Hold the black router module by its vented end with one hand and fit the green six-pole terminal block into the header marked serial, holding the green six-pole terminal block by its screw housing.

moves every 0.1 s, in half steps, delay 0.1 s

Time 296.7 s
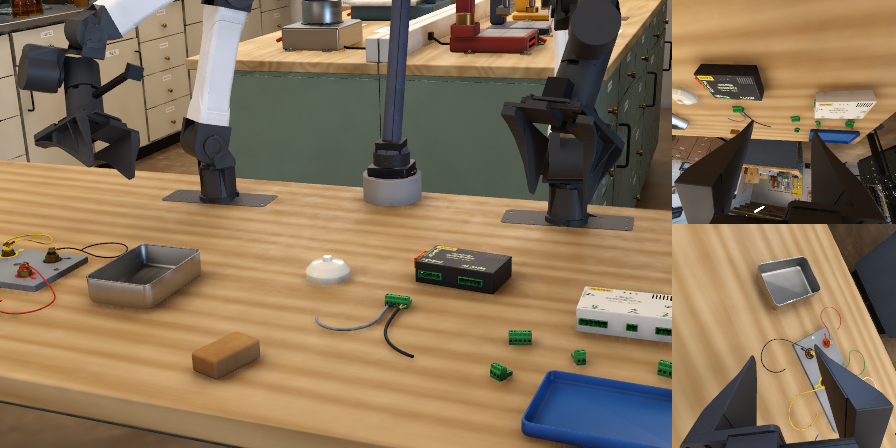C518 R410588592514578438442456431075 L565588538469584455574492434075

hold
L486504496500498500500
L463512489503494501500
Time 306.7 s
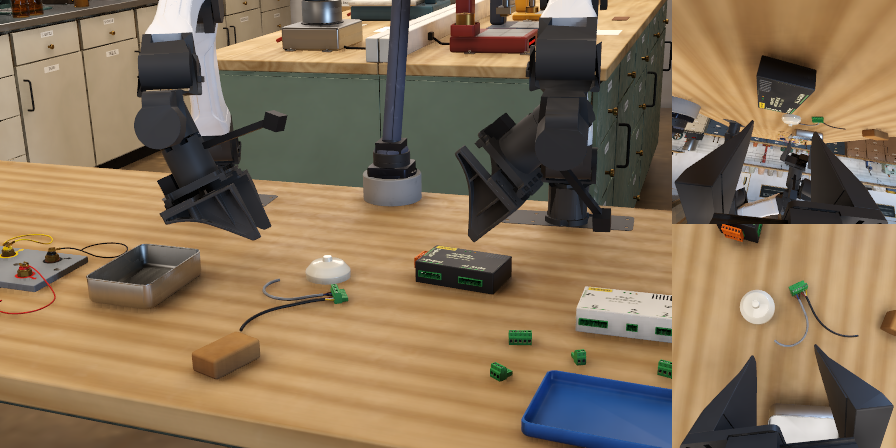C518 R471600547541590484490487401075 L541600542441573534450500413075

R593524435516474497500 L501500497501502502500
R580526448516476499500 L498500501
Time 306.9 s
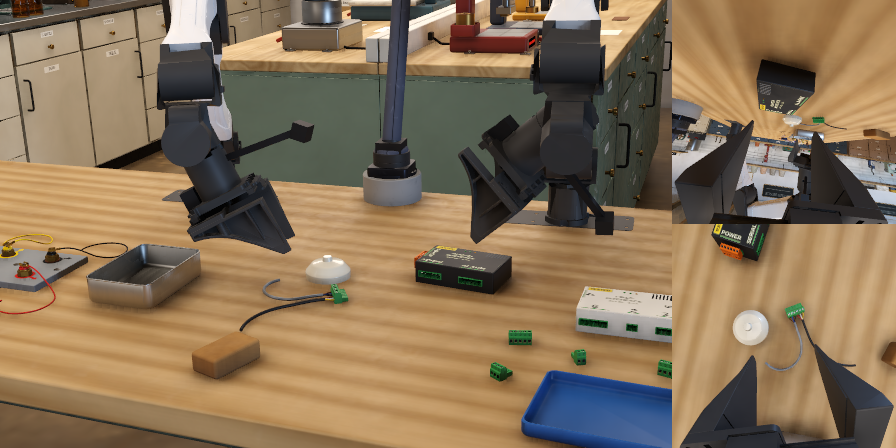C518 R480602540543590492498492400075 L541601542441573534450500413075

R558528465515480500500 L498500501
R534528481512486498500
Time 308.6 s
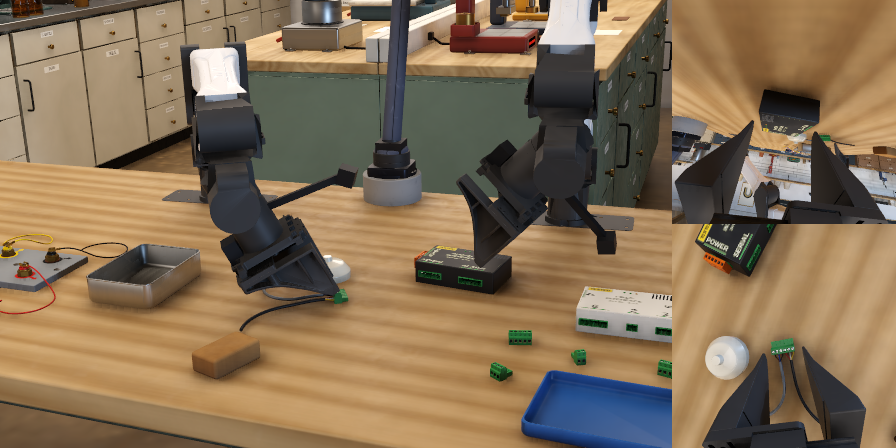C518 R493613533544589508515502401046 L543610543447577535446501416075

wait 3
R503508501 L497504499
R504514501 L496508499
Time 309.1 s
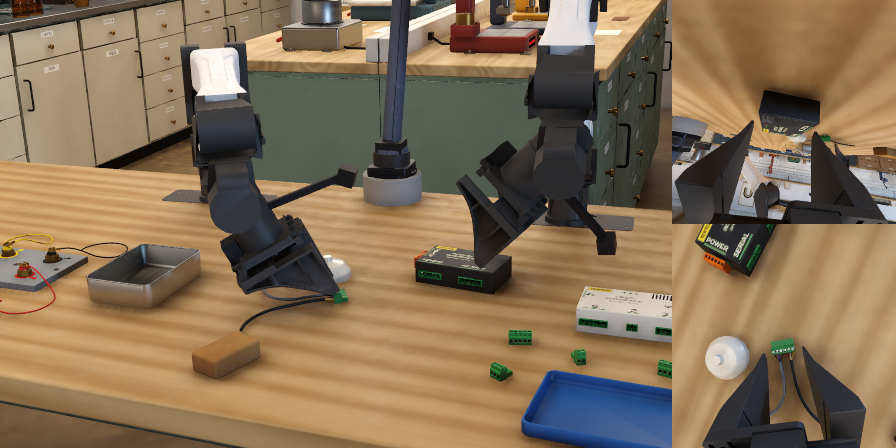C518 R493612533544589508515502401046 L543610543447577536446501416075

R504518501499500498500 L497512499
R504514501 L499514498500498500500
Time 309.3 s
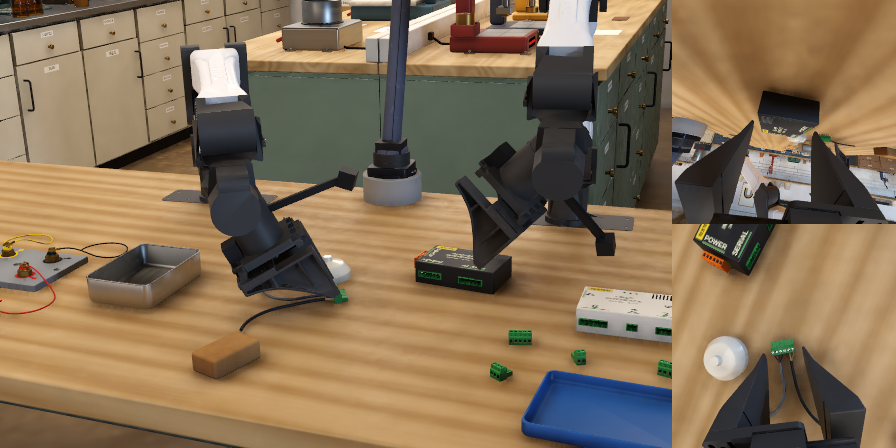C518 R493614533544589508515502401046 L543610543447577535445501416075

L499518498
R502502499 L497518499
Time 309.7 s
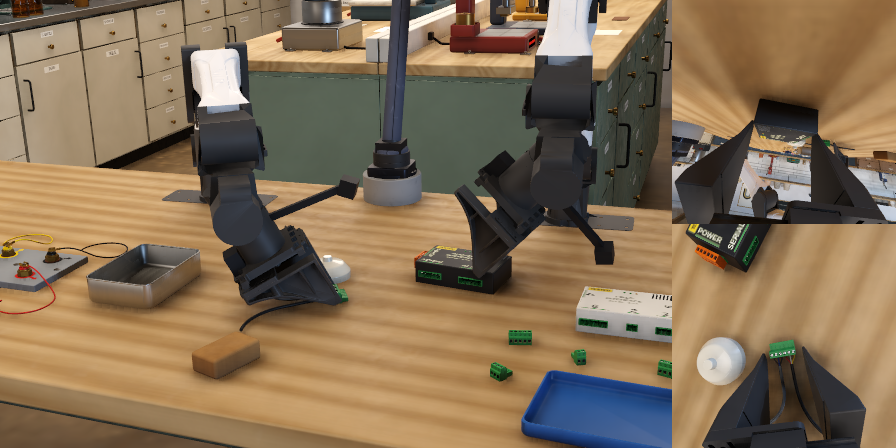C518 R493616533544589508515502401046 L543613543447577535446501416075

hold
R502498499498500501460 L498502501500500500460
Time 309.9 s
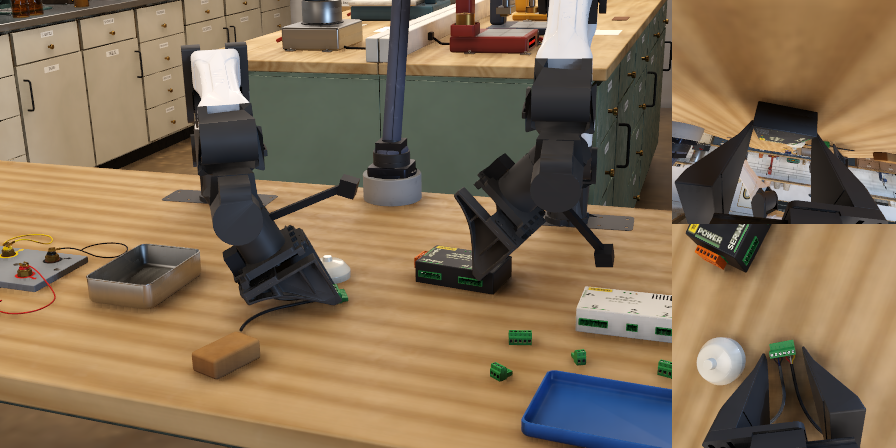C518 R493616533544589508515502401046 L543614543447577535446501416075

R502498499498500501460 L498500501500500500460
R502498499500500500469 L500500500500500500460
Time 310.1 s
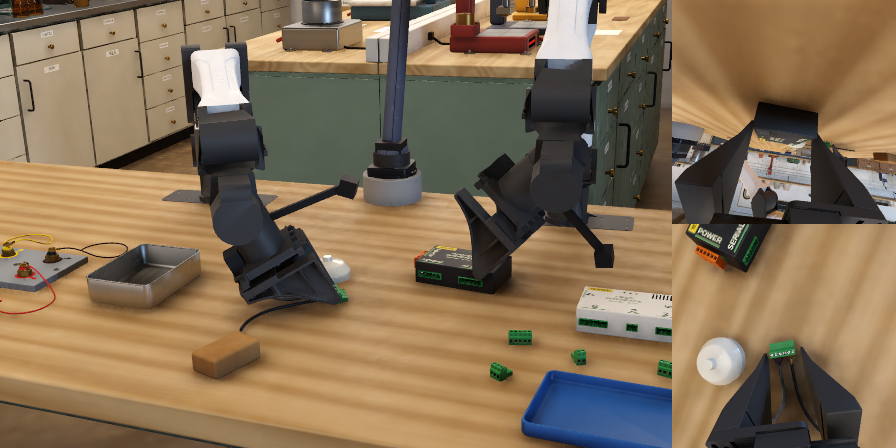C518 R493616533544589508515502401031 L543614543447577535446501416071

L500502500500500500490
L500502500500500500490
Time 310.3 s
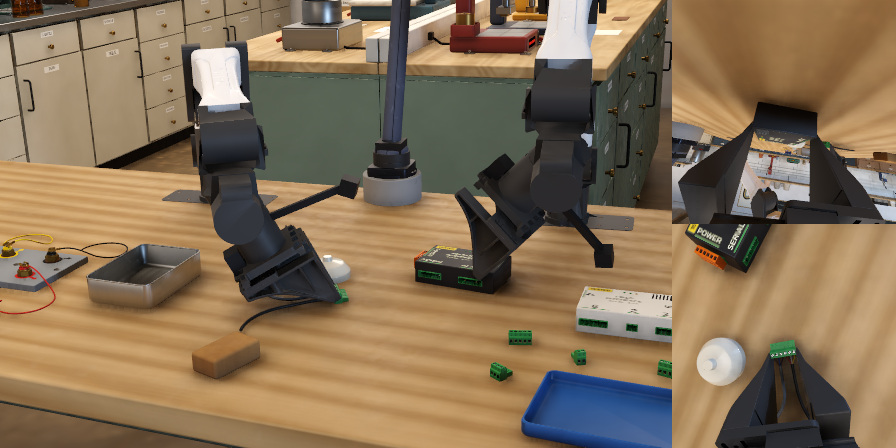C518 R493616533544589508515501401029 L543614543447577535446501416071

L500502500500500500490
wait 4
R502478499497500497500 L495488506
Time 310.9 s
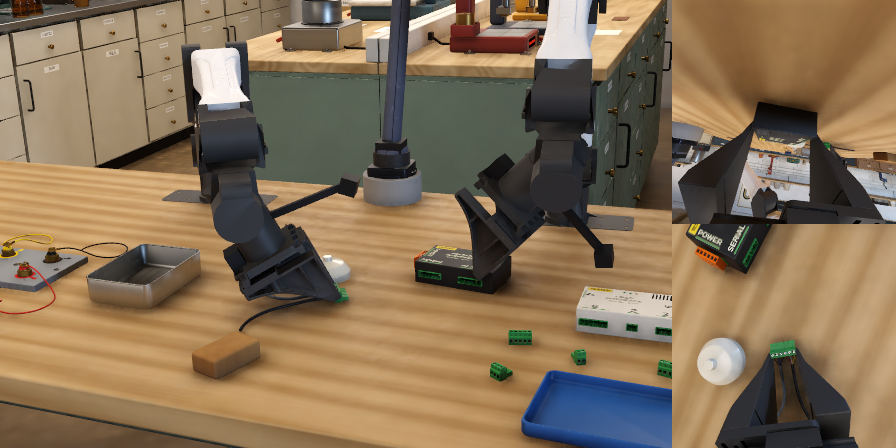C518 R493616533544589508515501401029 L543614543447577535446501416071

R502452499492500496500 L492476515
R504422501490500495500 L480472531499504498490
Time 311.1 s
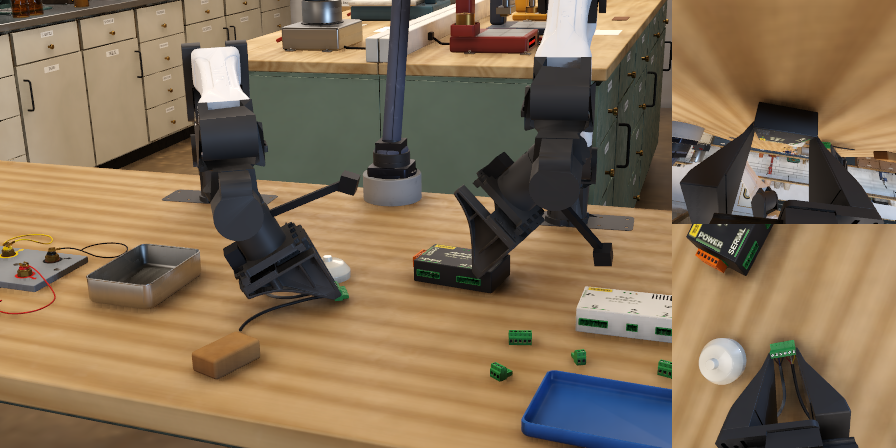C518 R493612533545589506515499401029 L542612544447577535446501416070

R504408505490498495500 L469476548499506498490
R499416523491492497500 L454484567500508500490
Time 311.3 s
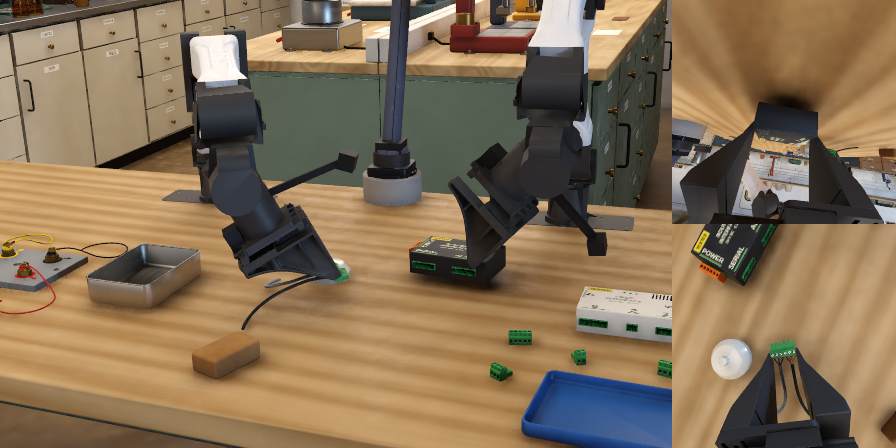C518 R494606533546589504515496401029 L540610546449578535444500417070

R493434544493486498500 L445490578501508502500
R488466575496476499500 L443494585501508502500
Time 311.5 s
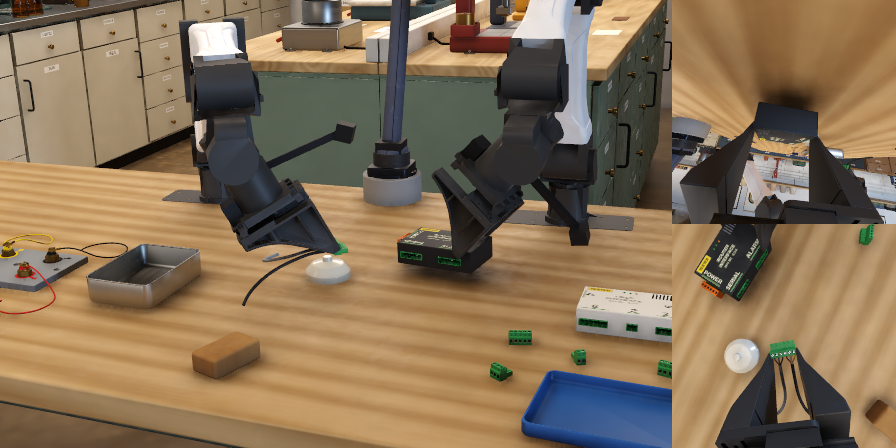C518 R493598535547588502517493402029 L536609553450579536442500418070

R483496600500468500500 L443494587501510504500
R478514612503462501500 L445496586501510504500
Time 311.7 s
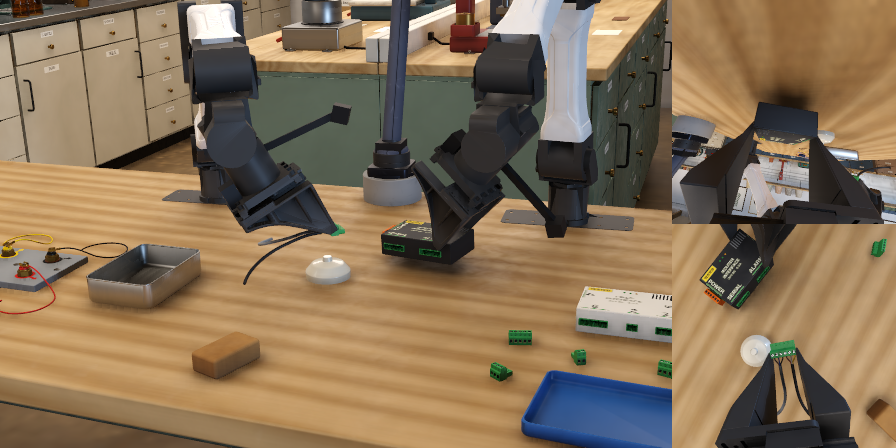C518 R492596543546589505526493404029 L531609560451579537440500420070

R480518615503458503500 L445498584501510504500
R480518615501458504500 L447498584501510502500
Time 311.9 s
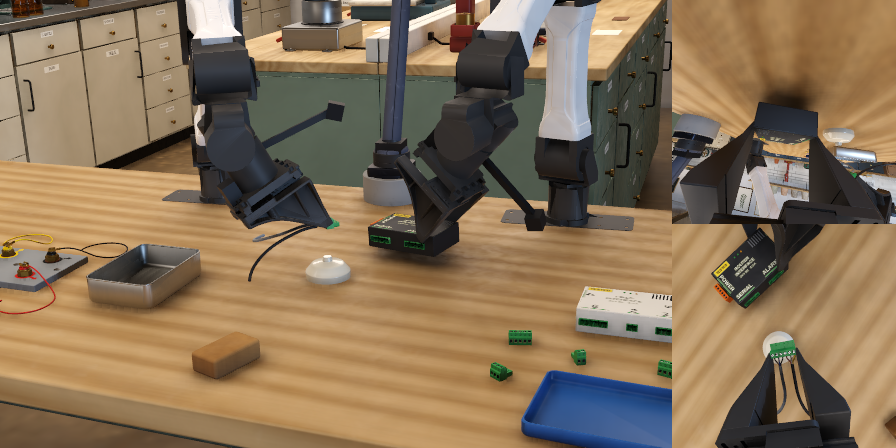C518 R490598554544589512538494408029 L526609568452579538437499422070

R478518618502460506500 L446496582501510502500
R475520621502460506500 L444496582501510502500
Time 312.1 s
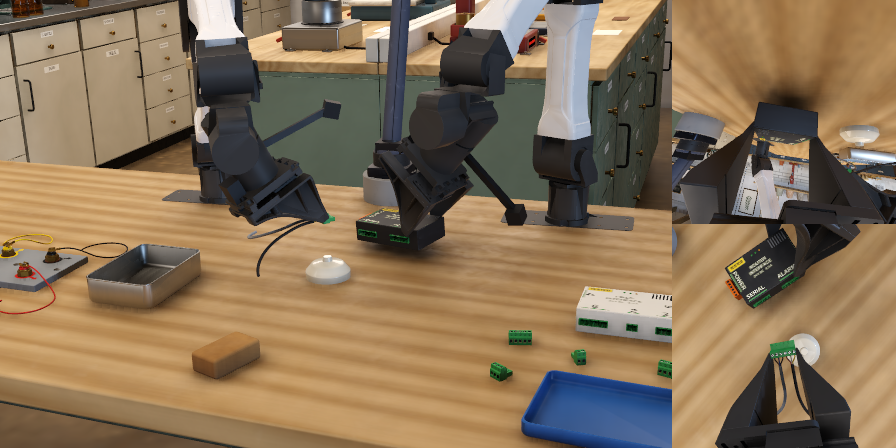C518 R488599565541589519550495414029 L521609575453580539435499424070

R472524618503460503500 L443498579501510502500
R477528606503460503500 L447502573501510502500
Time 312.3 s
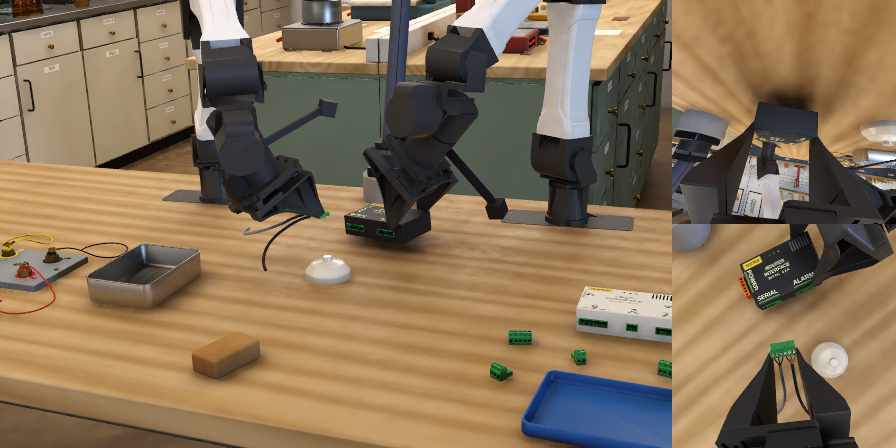C518 R486601576536590525561497421029 L516609583455580540432498426070

R486532588503464503500 L455508564501508504500
R496536562501472504500 L468516546503506503500
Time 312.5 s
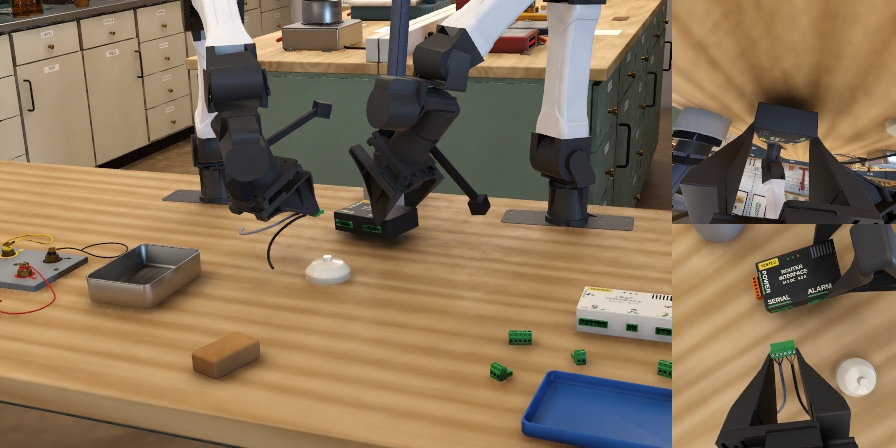C518 R484604586532590530571499429029 L512610589456580541430498429070

R501534537501480502500 L481522527503506503500
R503522518501488502500 L490524514501504502500
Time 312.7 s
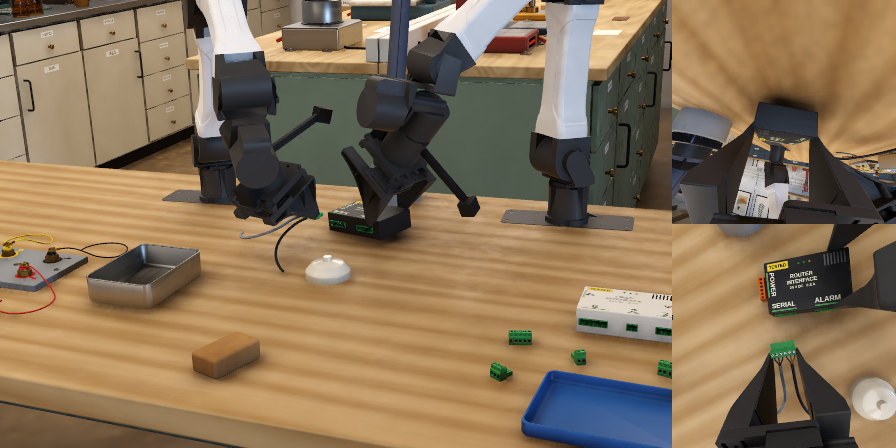C518 R484608591528590533576500436029 L509611593456579542429498430070

R502510506 L502526506
R501504502500498500500
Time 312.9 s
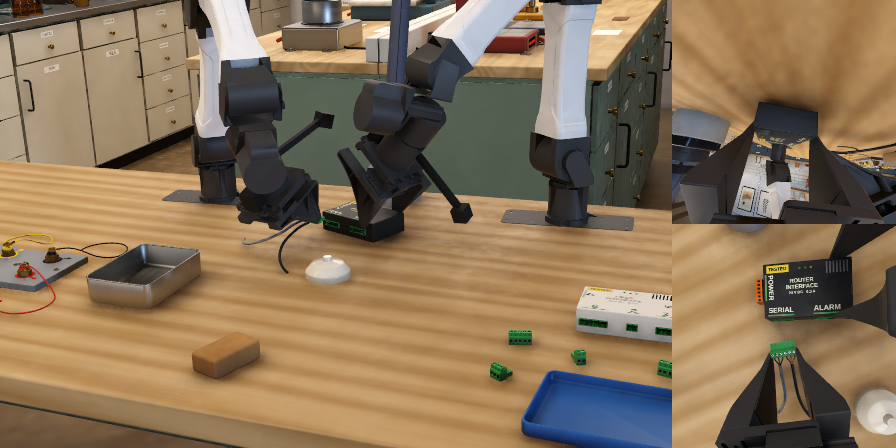C518 R484609592527590534579500438029 L507613594454578543427496431070

L515516500
L516516499
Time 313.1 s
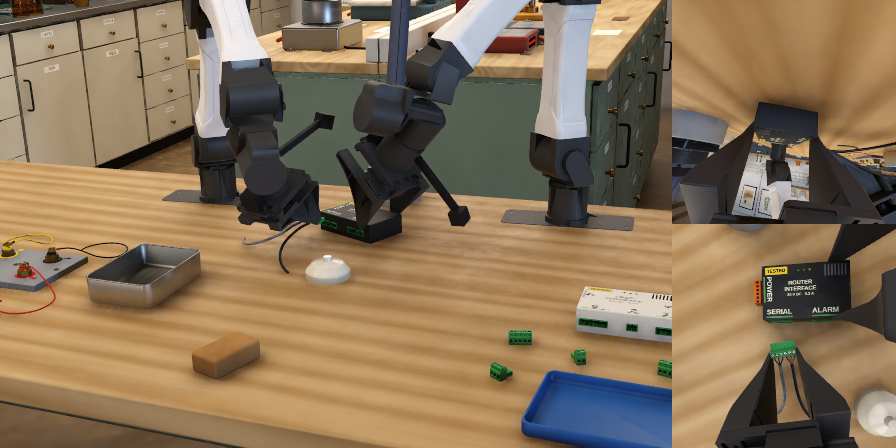C518 R484609593527590534579500438029 L507613594454577543427495432070

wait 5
R504504505500502500500 L514512498500498492500
R505510511 L512510498500498494500
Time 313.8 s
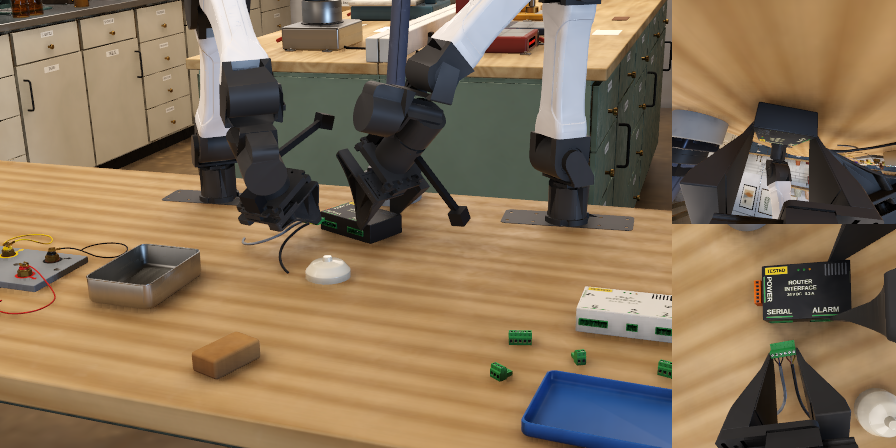C518 R484609593527590534579500438029 L507613594454577544427495432070

R509514514500504500500
R512514517500504500500 L511510501
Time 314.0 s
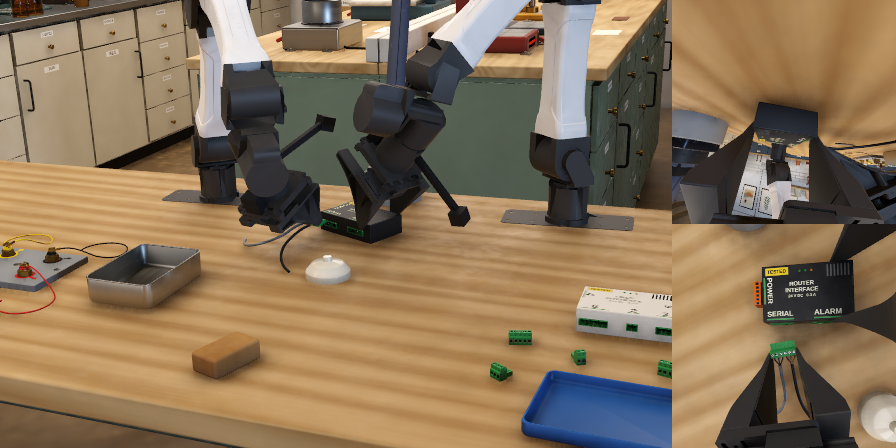C518 R485611594527590534578500438029 L507613594453577544427495431070

R514514519500504500500
R514512517500504500500
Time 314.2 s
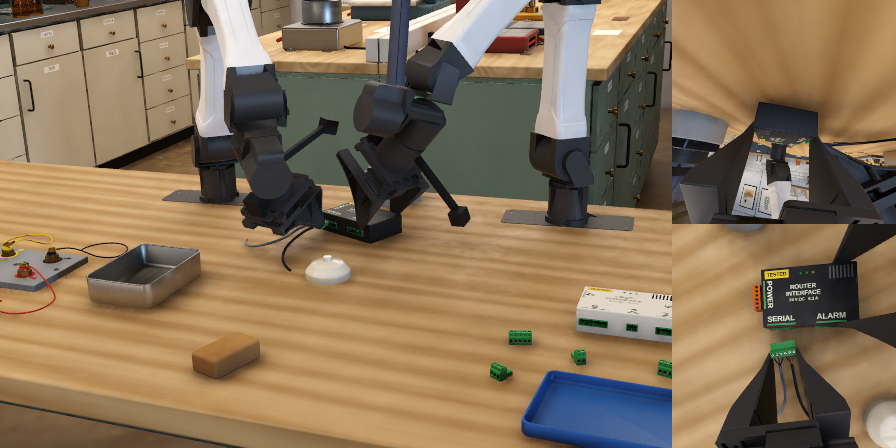C518 R486612595527590534577501437029 L507613594453577544427495432070

hold
hold
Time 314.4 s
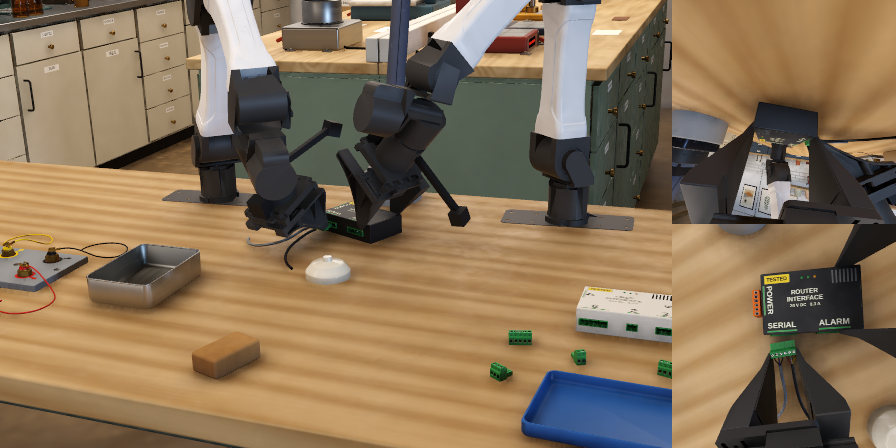C518 R487613597527590534577501436029 L507613594453577544427495432070

R503500501
hold
hold
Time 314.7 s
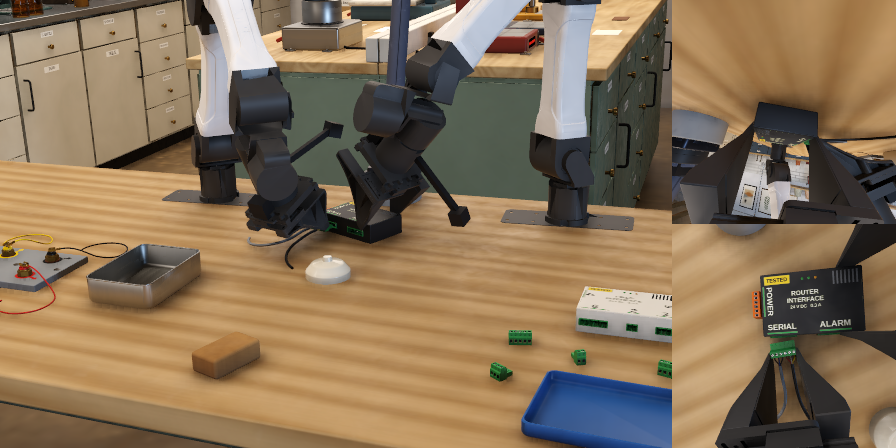C518 R487614597527590534577501436029 L507613594453577544427495432070

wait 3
R508496504501500497500
R511496507
R510496505501502497500 L510510499498498494500
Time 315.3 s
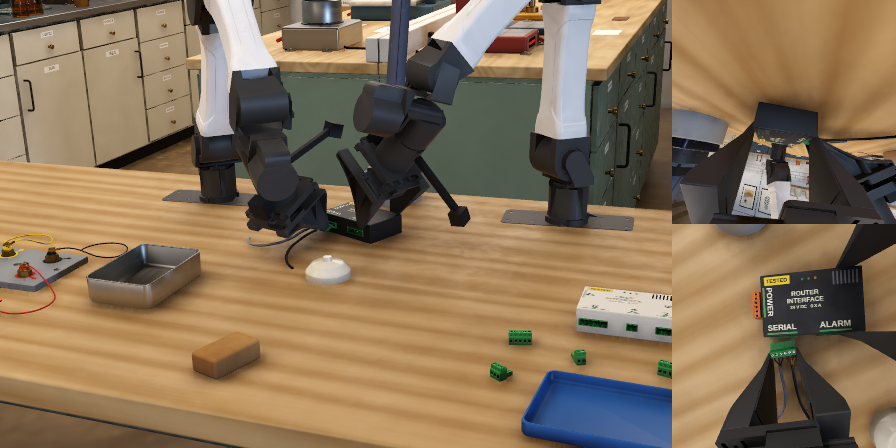C518 R488614597528590534577501436029 L507613594453577544427495432070

R506496505
R506494505503502497500 L505508494497498497500
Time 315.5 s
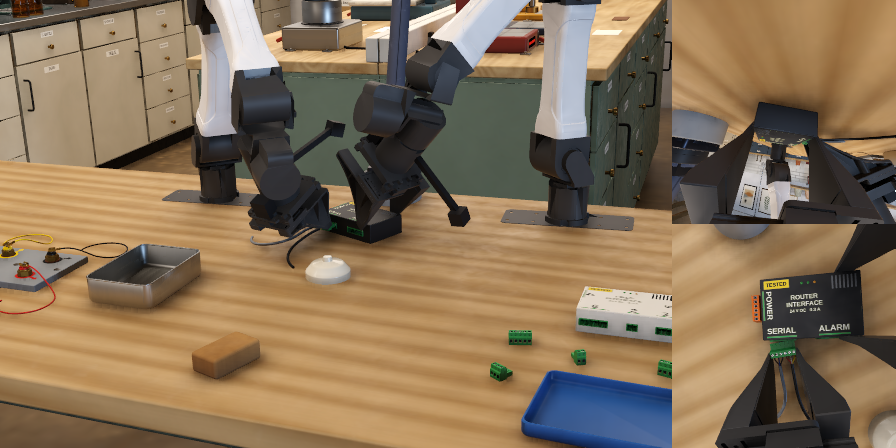C518 R488613598528590534577500436029 L507613594453577544427495432070

R508494506505502496500 L501508491495496497500
R514492506505504494500 L496508489494496500500
R518488505505504490500 L493508485492496500500
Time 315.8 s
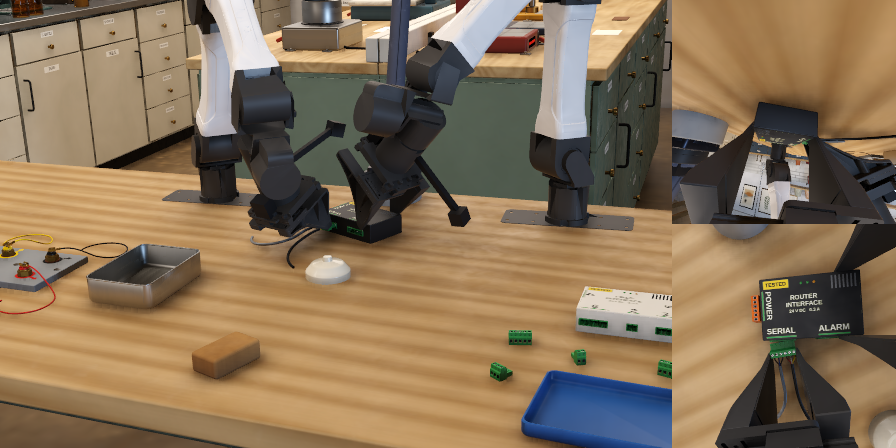C518 R488613598528590534576501435029 L507613594453577543427495431070

R520488504505506488500
R522486504504508486500 L493506485490496501500
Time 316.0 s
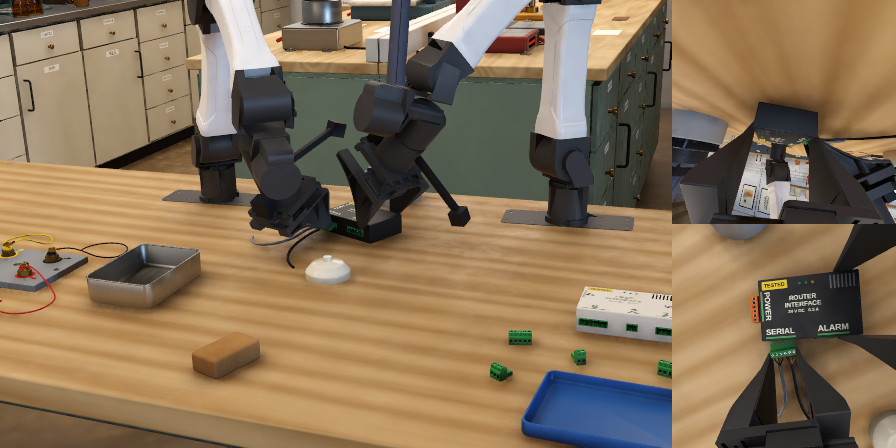C518 R489613598528590534576500435029 L507613594453577543428494431070

R522486504504512486500 L490506482489496504500
R524486503506514486500 L487504479487496504500
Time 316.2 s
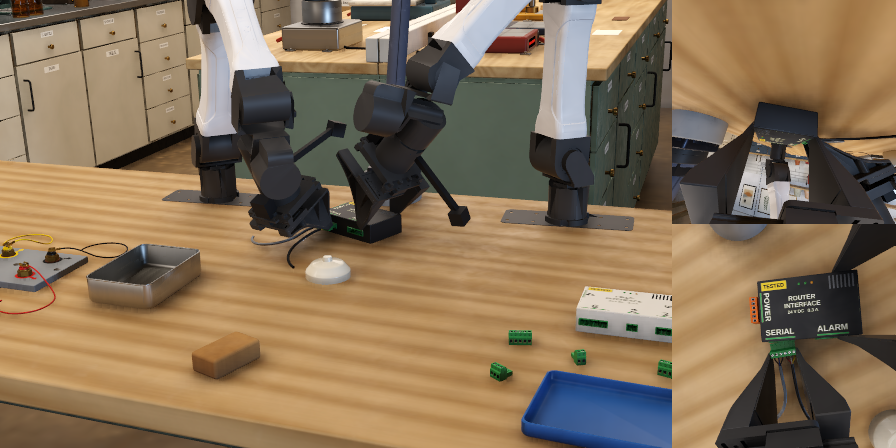C518 R489613598529590533575500434029 L507613594453577543428494431070

R525486505506518486500 L483504474485496505500
R525484507507520483500 L480506469483494505500
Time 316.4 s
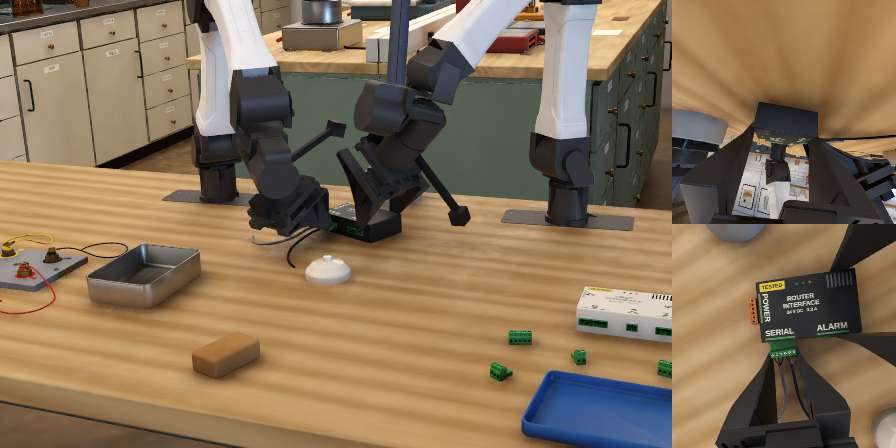C518 R489613598530590533573500432029 L507613594453577543428494431070

R526484511508516485500 L478506463481494506500
R525484513508512485500 L475504460479494507500
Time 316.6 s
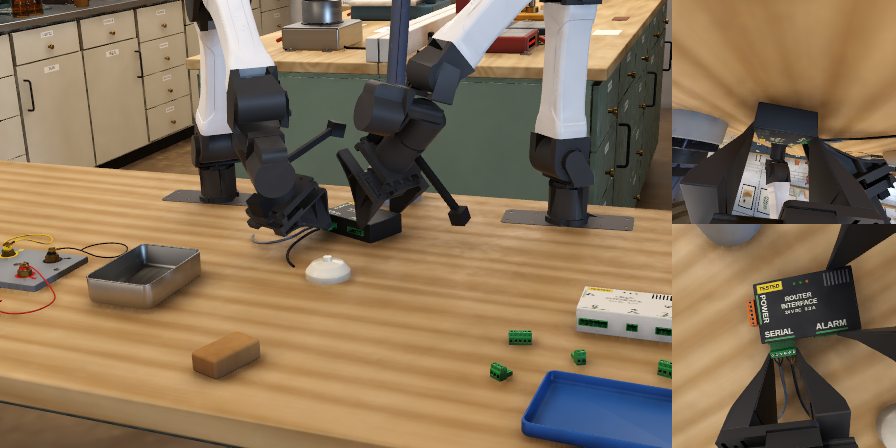C518 R489613598532589531569500428029 L507613594453577542428494431070

R524484518510508486500 L474504458478492509500
R523482520514506485500 L472504456
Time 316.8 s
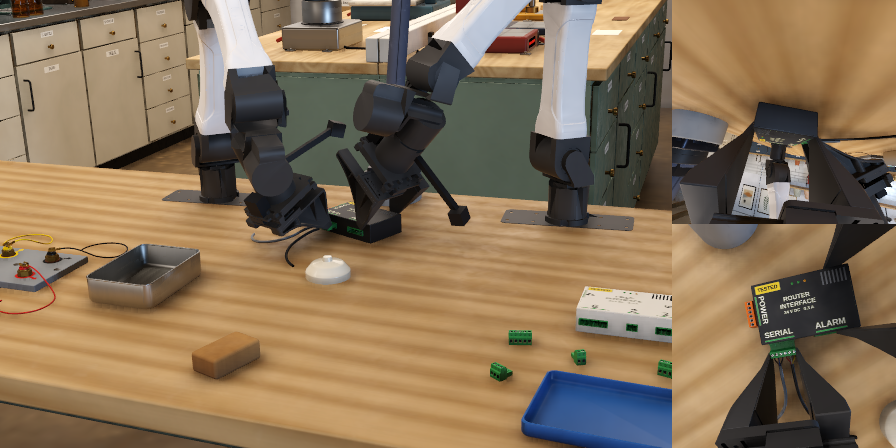C518 R489613599533590530568500426029 L506613594453578542428494431070

R523480520514504485500 L472504456478492509500
hold
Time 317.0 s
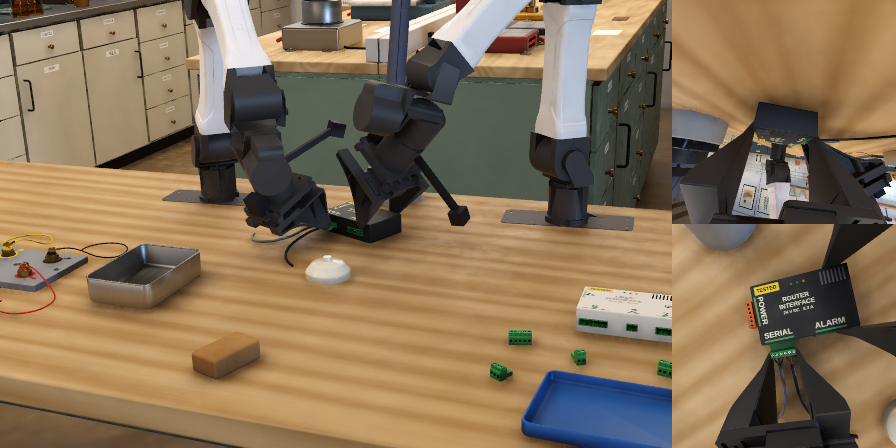C518 R489613599533589530567501426029 L507613594453578542428494431070

hold
R527476533521504485500 L467502449472490511500
R531470545526506483500 L462500439468488512500
R536464554532506482500 L459498429463486516500
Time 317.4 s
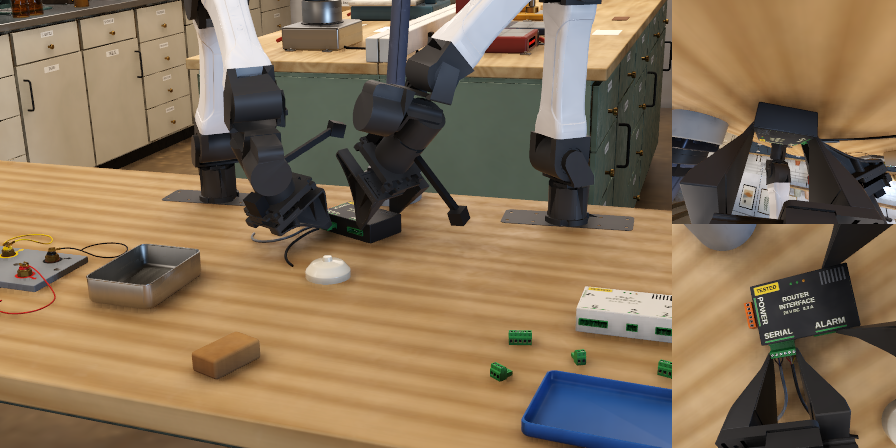C518 R489613599533589531567501425029 L507613594453578542428494431070

R541458558535506479500 L455498422459484517500
R541458556 L452498421
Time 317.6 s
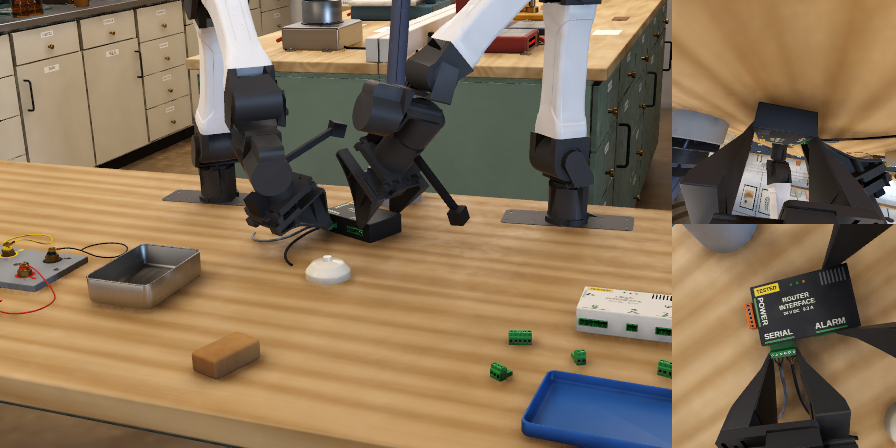C518 R489613600533589532566502425029 L507613594453578542428494431070

R538458553
hold
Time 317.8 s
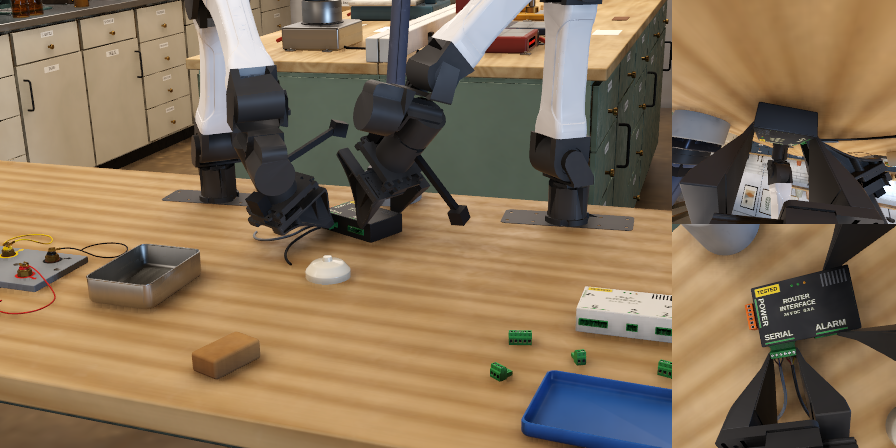C518 R490613601533589532567502426030 L507613594453578542428494431070

hold
R547452563538506475500 L447494410455480518500
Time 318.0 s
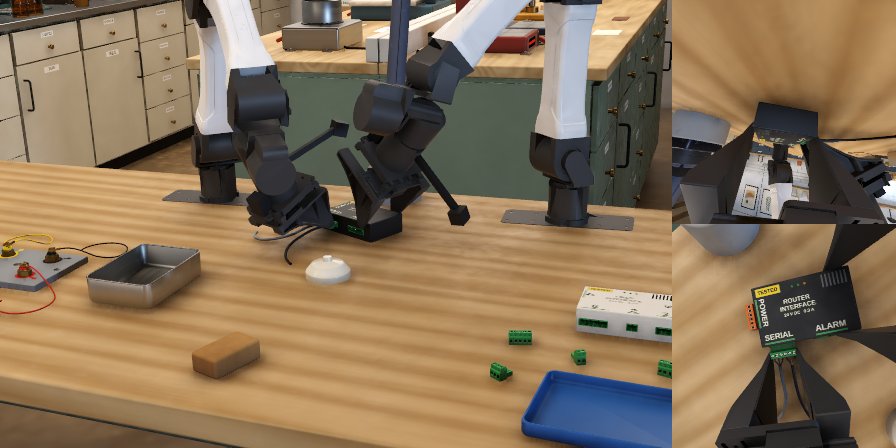C518 R490613601533589532567502426029 L507613594454578542427494432070

R557446576542506472500 L442494401452478519500
R564438583547506469500 L437492394448476522500
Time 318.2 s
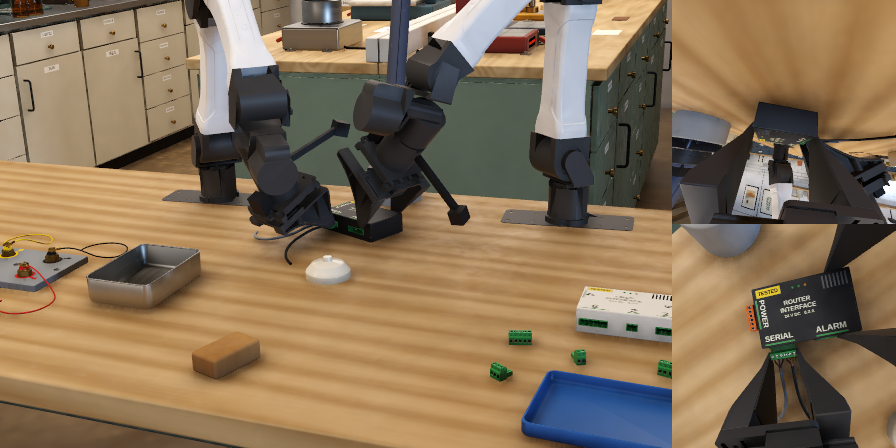C518 R491613602532589533567503426030 L507613594454578542427494432070

R562432585551508467500 L433490387445474524500
R561430581 L428488384
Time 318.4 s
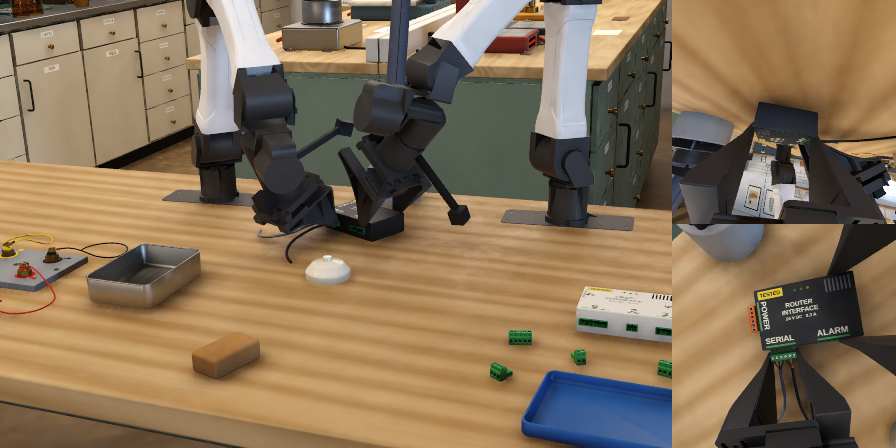C518 R492613603532589534568504426030 L508613594455578543426494433070

L427488380445468526500
R554432573
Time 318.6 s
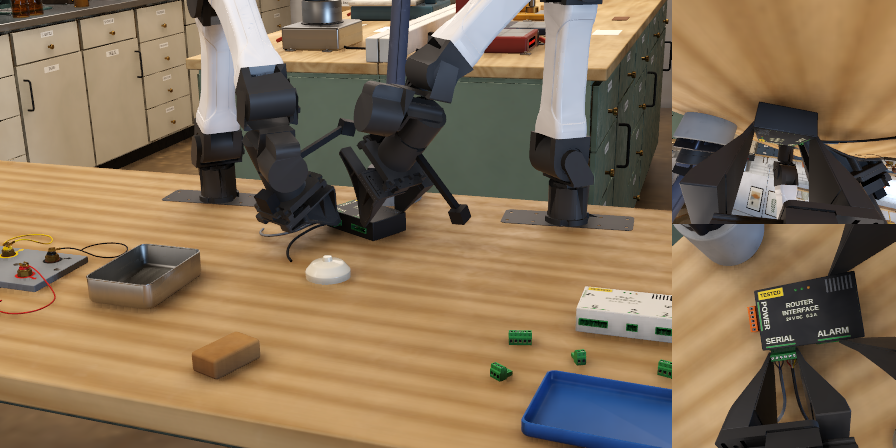C518 R493613604532589534567504426030 L508613595457579544425495434070

hold
hold
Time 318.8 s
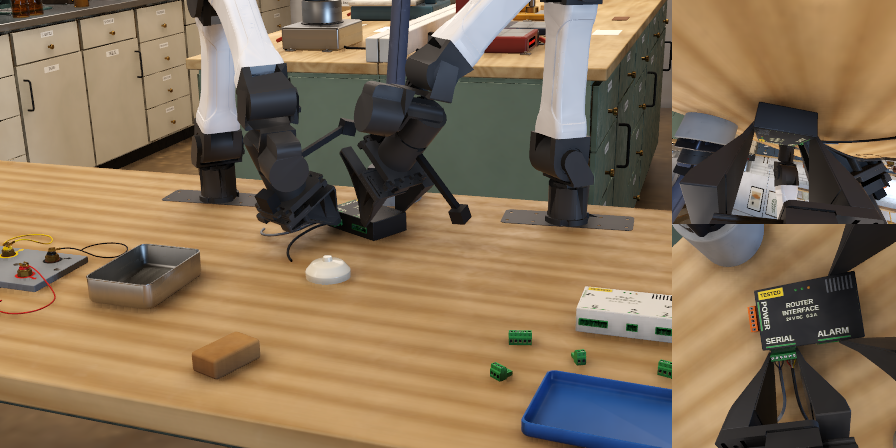C518 R493613605532589534567504426030 L509613595457579544425495435070

R560428586551512463500 L419486375443466531500
R566426597553514460500 L415486369441464531500
R567426594
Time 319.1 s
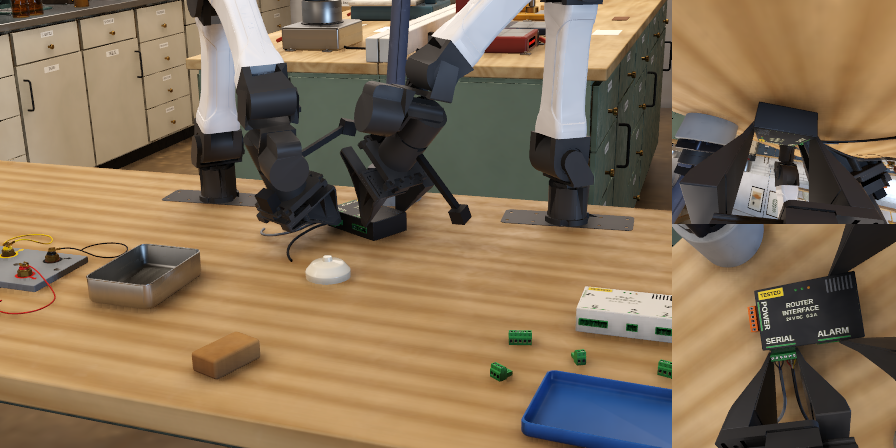C518 R493613605532589533566504425030 L509614595457579544424495435070

R564424585552506459500
R500500500500500500500 L500500500500500500500
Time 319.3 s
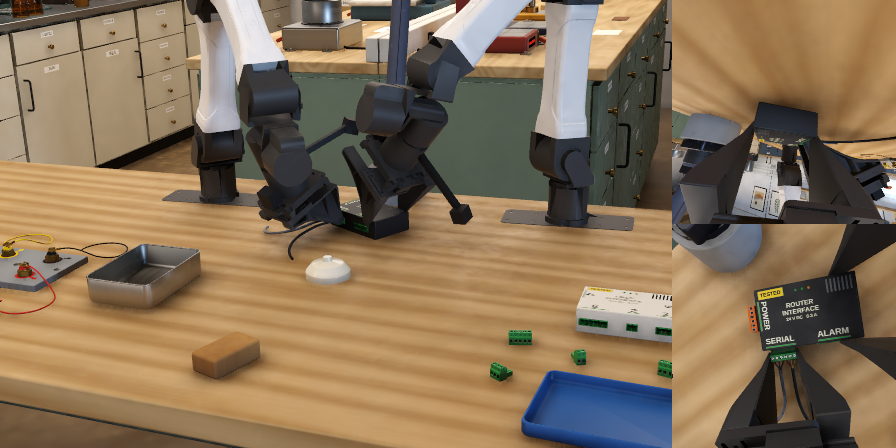C518 R494614607532589532565504424030 L510614596459579545423496436070

L497500499
hold
